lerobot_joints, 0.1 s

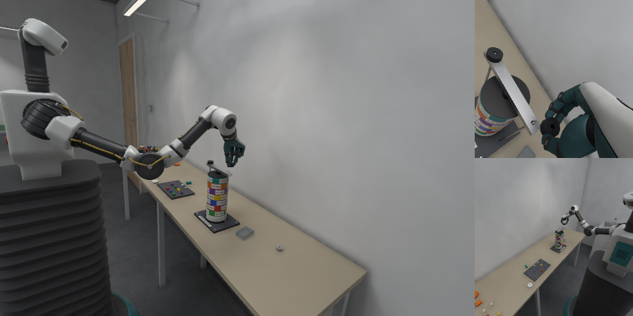R joints 57 21 76 37 -101 -25, 618 -340 327, 0 0 -100, 88 47 0, 20, tips 14 29 124, 24 64 125, 6 66 125, -10 43 56, -22 42 51. Torso joints 405. Base. Camera 56 -1110 609, 59 76 -26, 80 -60 7
{"j1.pos": 57.1, "j2.pos": 21.5, "j3.pos": 76.3, "j4.pos": 36.7, "j5.pos": -101.1, "j6.pos": -25.3, "grip.pos": 21, "thumb_x.pos": 14.4, "thumb_y.pos": 29.5, "thumb_z.pos": 123.6, "index_x.pos": 24.1, "index_y.pos": 64.1, "index_z.pos": 124.9, "middle_x.pos": 5.8, "middle_y.pos": 65.7, "middle_z.pos": 124.8, "ring_x.pos": -9.9, "ring_y.pos": 42.9, "ring_z.pos": 55.8, "little_x.pos": -21.9, "little_y.pos": 41.9, "little_z.pos": 50.6, "t1.pos": 404.6, "forward.pos": 0.0, "left.pos": 0.0, "turn_left.pos": 0.0}

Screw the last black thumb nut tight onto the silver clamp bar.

{"j1.pos": 56.5, "j2.pos": 19.8, "j3.pos": 77.2, "j4.pos": 36.2, "j5.pos": -101.4, "j6.pos": -25.5, "grip.pos": 6, "thumb_x.pos": 16.2, "thumb_y.pos": 50.8, "thumb_z.pos": 116.5, "index_x.pos": 22.2, "index_y.pos": 52.6, "index_z.pos": 121.1, "middle_x.pos": 6.1, "middle_y.pos": 54.3, "middle_z.pos": 119.8, "ring_x.pos": -10.0, "ring_y.pos": 43.1, "ring_z.pos": 55.7, "little_x.pos": -21.5, "little_y.pos": 41.9, "little_z.pos": 50.5, "t1.pos": 404.6, "forward.pos": 0.0, "left.pos": 0.1, "turn_left.pos": 0.0}
